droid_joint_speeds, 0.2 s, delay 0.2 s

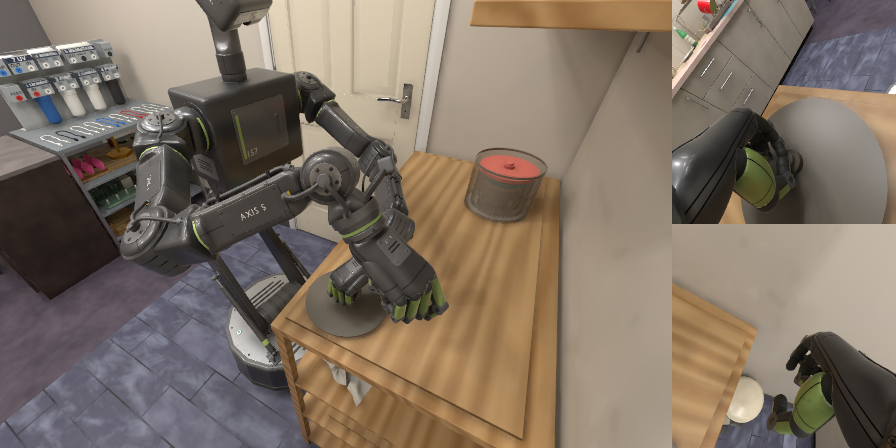R joints 79 33 -55 79 51 -84 35, 641 -210 255, 4 1 -100, 100 0 4, 20, tips 16 23 106, 17 72 107, 6 44 74, -10 40 66, -21 39 60. L joints 62 1 -70 59 92 -74 -69, 456 -109 28, 0 -4 -100, 45 89 -4, 0, tips 18 -39 103, 20 -50 105, 7 -43 71, -10 -40 63, -21 -39 57. Torso joints 408. Base. Camera 751 -480 635, -51 59 -62, 77 63 -3

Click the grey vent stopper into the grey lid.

[0.00, 0.01, 0.00, 0.02, 0.00, -0.01, 0.01, 0.79, 0.000, 0.000, 0.000, 0.000, 0.000, 0.000, 0.000, 0.000, 0.000, 0.000, 0.000, 0.000, 0.000, 0.000, 0.000, 0.06, 0.05, 0.03, 0.16, 0.00, -0.06, 0.14, 1.00, 0.000, 0.000, 0.000, 0.000, 0.000, 0.000, 0.000, 0.000, -0.014, 0.000, 0.000, -0.008, -0.003, 0.002, -0.007, 0.000, 0.000, 0.000, 0.00]
